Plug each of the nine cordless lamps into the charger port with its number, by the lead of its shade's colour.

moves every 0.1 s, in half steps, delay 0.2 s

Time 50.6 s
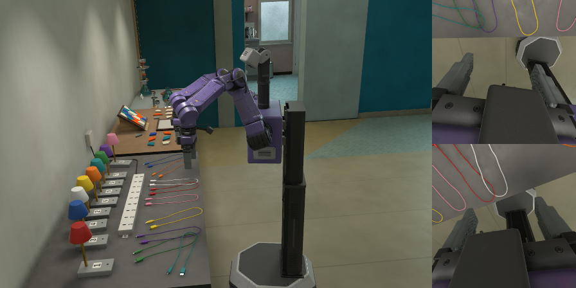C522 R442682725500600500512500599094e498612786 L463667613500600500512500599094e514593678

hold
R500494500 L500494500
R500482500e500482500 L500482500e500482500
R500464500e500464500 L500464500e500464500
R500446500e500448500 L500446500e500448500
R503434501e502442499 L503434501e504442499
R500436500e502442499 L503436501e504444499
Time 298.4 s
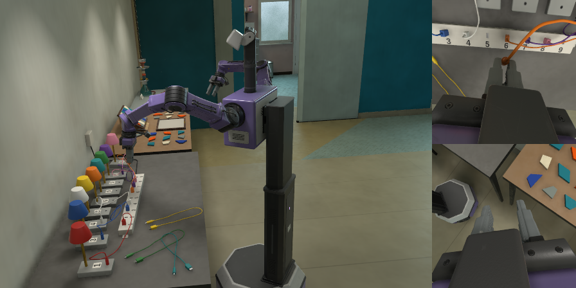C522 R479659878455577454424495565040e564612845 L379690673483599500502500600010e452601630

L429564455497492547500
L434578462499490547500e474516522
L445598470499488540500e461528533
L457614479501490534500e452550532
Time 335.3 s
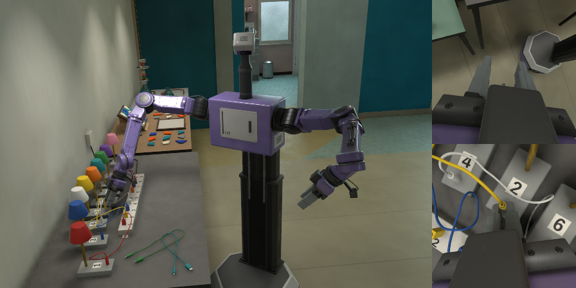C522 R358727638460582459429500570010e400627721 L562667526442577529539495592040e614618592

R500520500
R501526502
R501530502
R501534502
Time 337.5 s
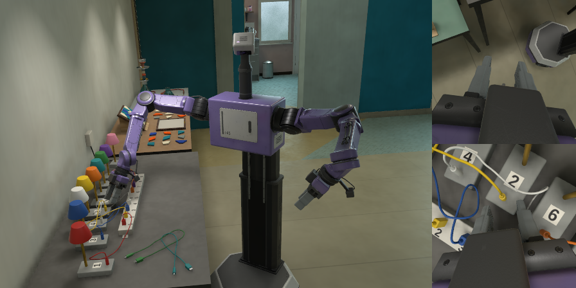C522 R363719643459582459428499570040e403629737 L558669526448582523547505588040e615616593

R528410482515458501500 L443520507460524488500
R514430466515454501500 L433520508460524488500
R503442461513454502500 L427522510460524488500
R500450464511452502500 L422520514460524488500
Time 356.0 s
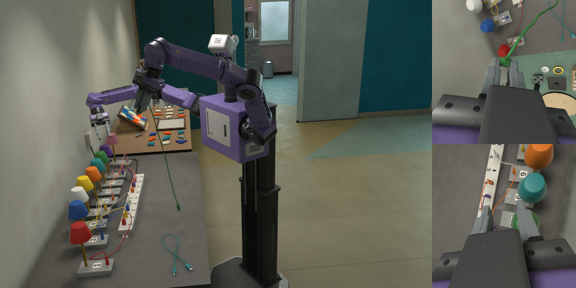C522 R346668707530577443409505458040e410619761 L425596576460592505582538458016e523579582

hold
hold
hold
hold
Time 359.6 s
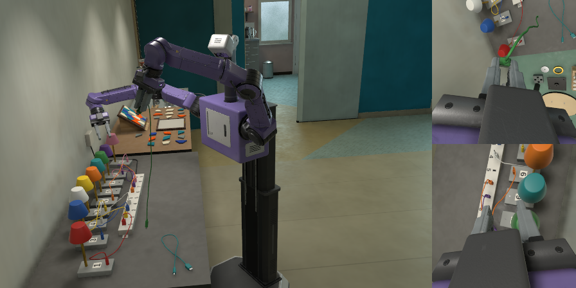C522 R346668707530577443409505458040e410619761 L425596576460592505582538458016e523579582

hold
hold
hold
hold
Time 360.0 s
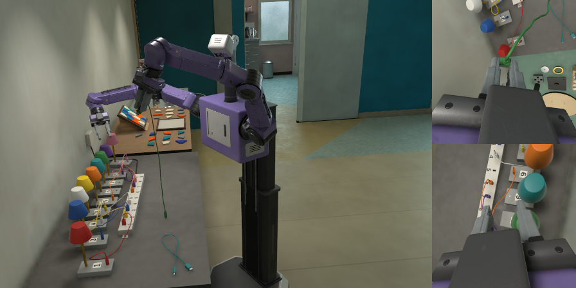C522 R346668707530577443409505458040e410619761 L425596576460592505582538458016e523579582

hold
hold
hold
hold
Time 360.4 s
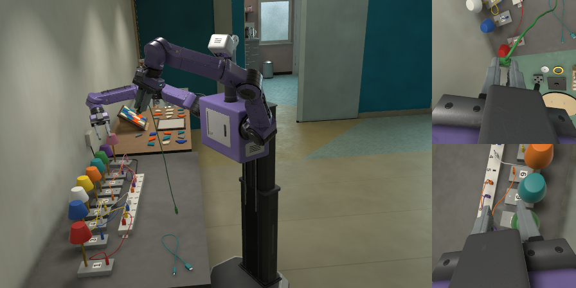C522 R346668707530577443409505458040e410619761 L425596576460592505582538458016e523579582

hold
hold
hold
hold
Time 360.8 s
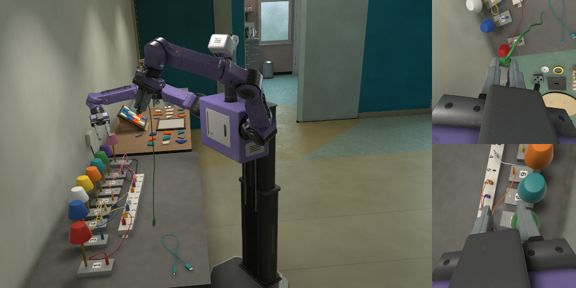C522 R346668707530577443409505458040e410619761 L425596576460592505582538458016e523579582

hold
hold
hold
hold
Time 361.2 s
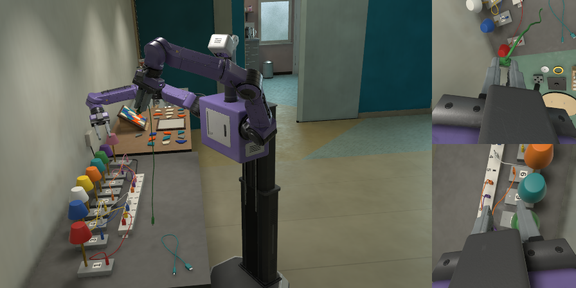C522 R346668707530577443409505458040e410619761 L425596576460592505582538458016e523579582

B500500498
B500500488
B500500470
R499500504 B500500451
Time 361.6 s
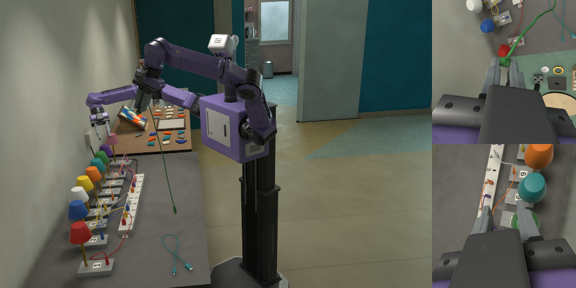C522 R346668707530577443409505459040e410619761 L424596577460592505582538458016e523579582

L496498508 B500500441
R499502509 L497498510 B500500442
B500500452
B500500470
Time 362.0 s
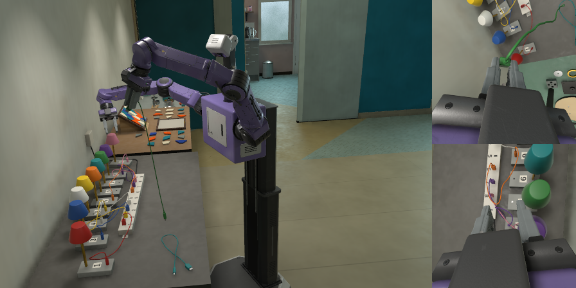C522 R351668731522577440404505471040e420619773 L410596591461592510576538447016e511579583

R504496492
R502496489 L504500488
hold
L501500497502500499500
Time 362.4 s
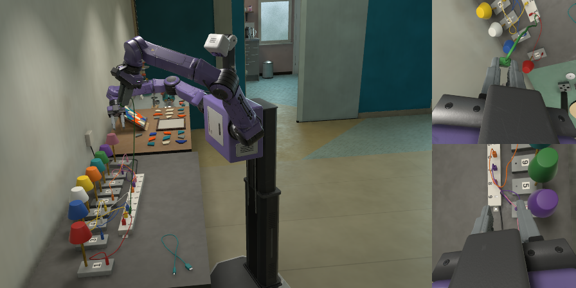C522 R355668744518576438402505479040e429619783 L404595600462592513572538441016e501578584

hold
hold
hold
hold
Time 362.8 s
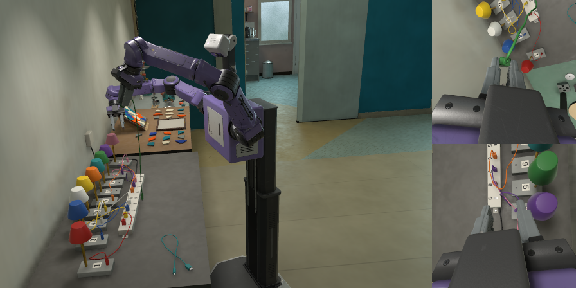C522 R355668742518577438403505478040e429619782 L404596599462592513572538442016e502579584

hold
hold
hold
hold
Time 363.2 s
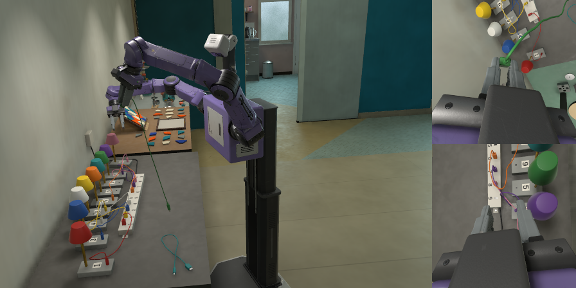C522 R355667742518577438403505478040e429619782 L404596599462592514572538442016e502579584

hold
hold
hold
hold
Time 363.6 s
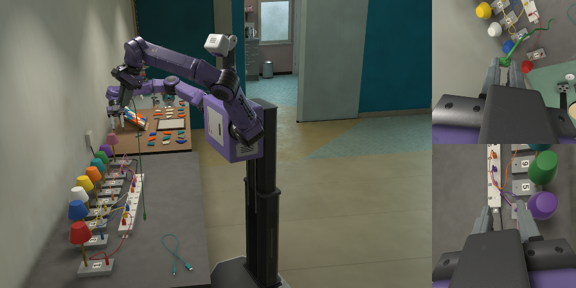C522 R355668742518577438403505478040e429619782 L404596599462592514572538442016e502579584

hold
hold
hold
hold
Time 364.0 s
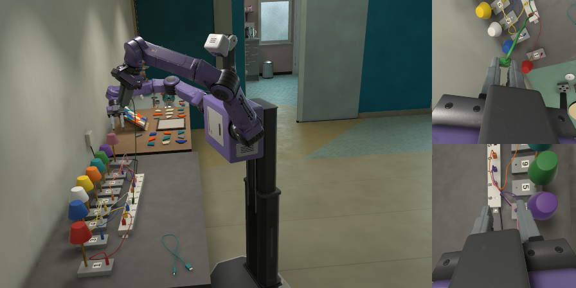C522 R355668742518577438403505478040e429619782 L404596599462592514572538442016e502579584

hold
hold
hold
hold
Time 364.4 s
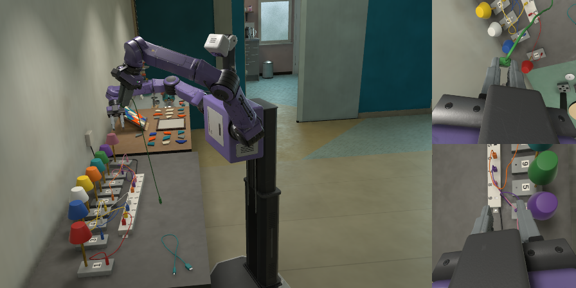C522 R355668742518577438403505478040e429619782 L404596599462592514572538442016e502579584

hold
hold
hold
hold
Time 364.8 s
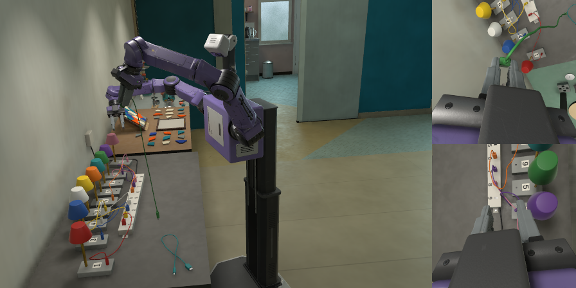C522 R355668742518577438403505478040e429619782 L404596599462592514572538442016e502579584

hold
hold
hold
hold
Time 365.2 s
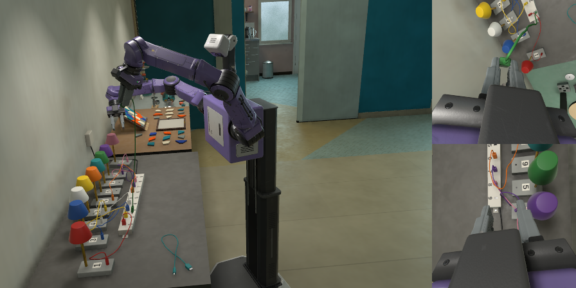C522 R355668742518577438403505478040e429619782 L404596599462592514572538442016e502579584

hold
hold
hold
hold
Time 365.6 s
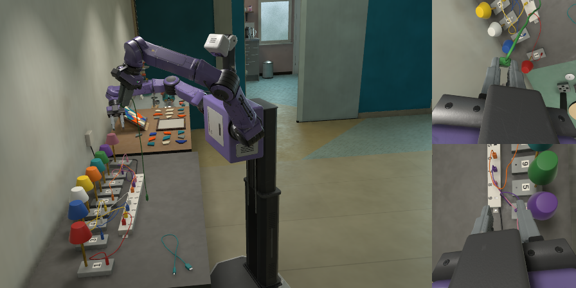C522 R355668742518577438403505478040e429619782 L404596599462592514572538442016e502579584

hold
hold
hold
hold
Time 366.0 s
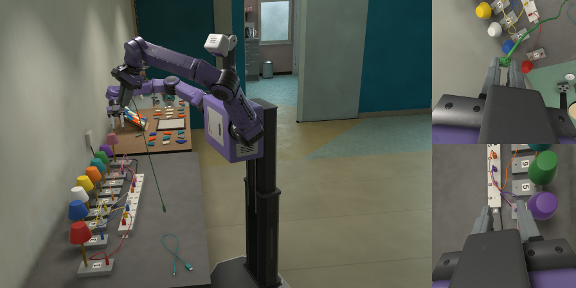C522 R355668742518577438403505478040e429619782 L404596599462592514572538442016e502579584

hold
hold
hold
L507512525505504496500
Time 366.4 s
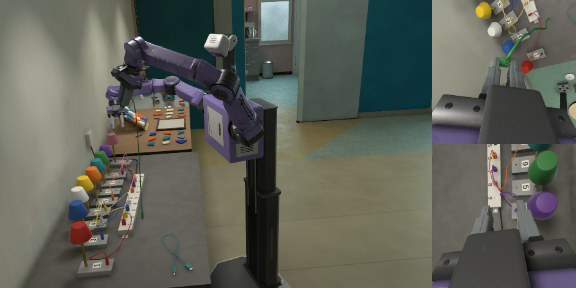C522 R355668742518577438403505478040e429619782 L404596599462592514572538442016e502579584

L512526553512506492500
L522542588518510485500
L529552608523512481500
L536560621529512479500
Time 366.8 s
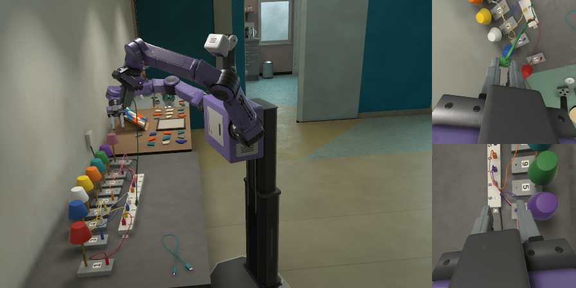C522 R355668742518577438403505478040e429619782 L405598604465592517572539442016e502579584

L543562625531508481500
L550566620533504480500
L557568616535498479500
L554576608535494479500
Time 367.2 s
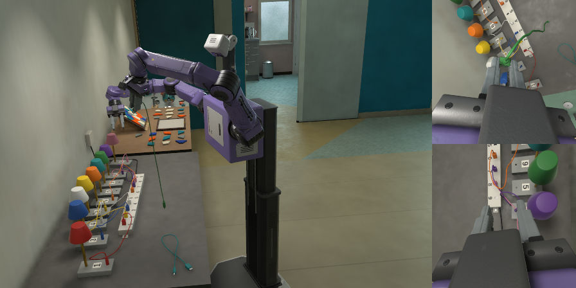C522 R355668742518577438403505478040e429619782 L411608623476591533573539444016e502579583

L548586602535488477500
L527598590532486476500
L506610578528484476500
L484616563522482478500
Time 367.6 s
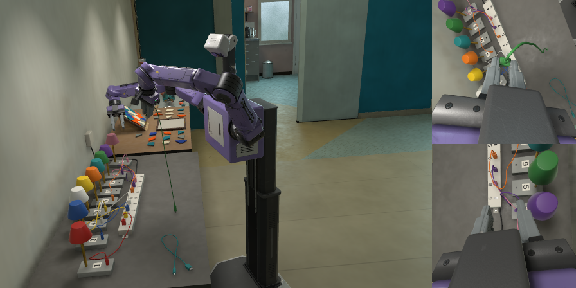C522 R355667742518577438403505478040e429619782 L419620641485586549579540454016e504581580

L465622550516482480500
L452622540512480481500
L443622530510480480500
L436620524508478480500
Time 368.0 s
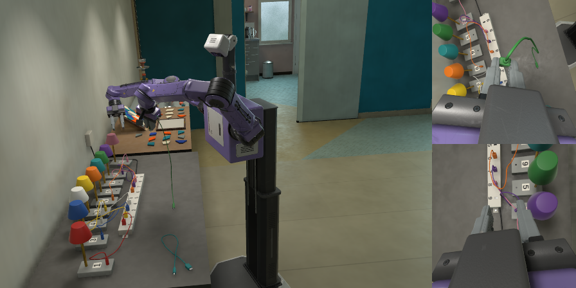C522 R355668742518577438403505478040e429619782 L416642652491580559589533468016e494586580

L430620518506478481500
L427620515504478482500
L426620513504476482500
L426620513504476482500
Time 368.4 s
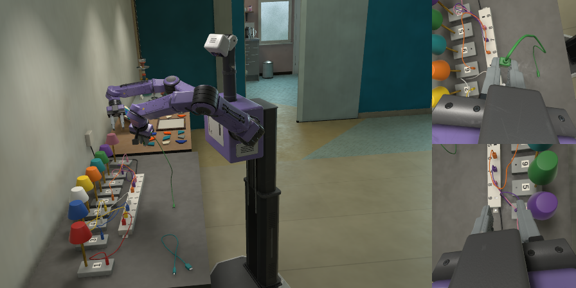C522 R355668742518577438403505478040e429619782 L407659656493579561595524479016e483591583

L426620513502476482500
L428620512502476482500
L431622513504478482500
L438624515505478483500
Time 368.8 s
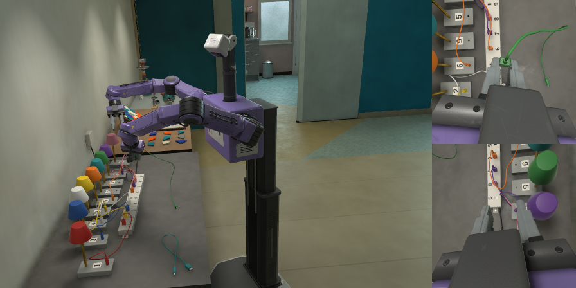C522 R355668742518577438403505478040e429619782 L395678658494578562599514491016e470603589

L446628516506480485500
L457630517505484490500
L469634515506488492500
L481630511504492494500
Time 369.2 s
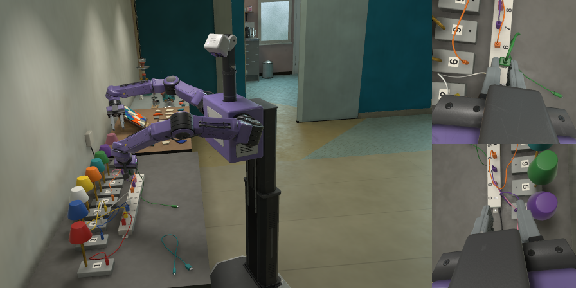C522 R355668742518577438403505478040e429619782 L385698660495577563600504503016e459619597

L490620508503494497500
L495594504
L498566501
L500536500
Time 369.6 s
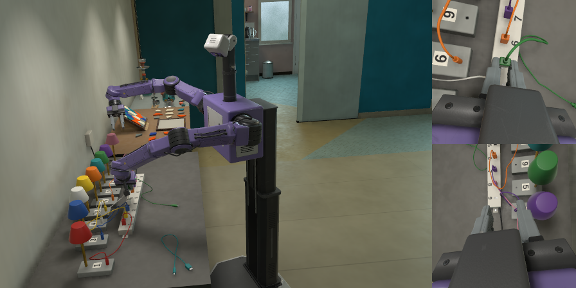C522 R355668742518577438403505478040e429619782 L382719662495576565600500508016e455637603

L500516500
hold
hold
hold
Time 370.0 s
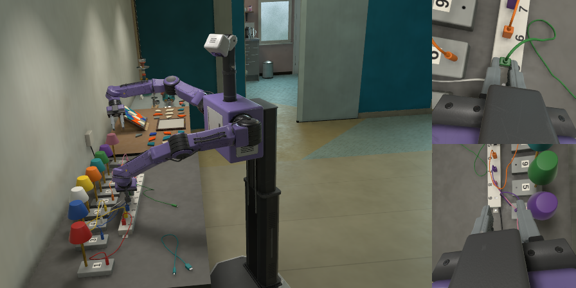C522 R355668742518577438403505478040e429619782 L381725663495576565600500508016e455644605

L499502498
L499504498
L499506498
L502508499
L502512499
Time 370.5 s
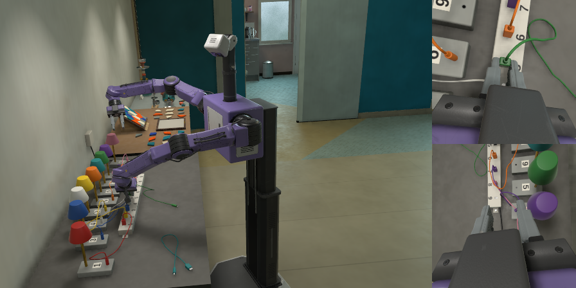C522 R355668742518577438403505478040e429619782 L381726662495576565600500508016e455644606

L502516499
L500520500
L500524500
L500530500
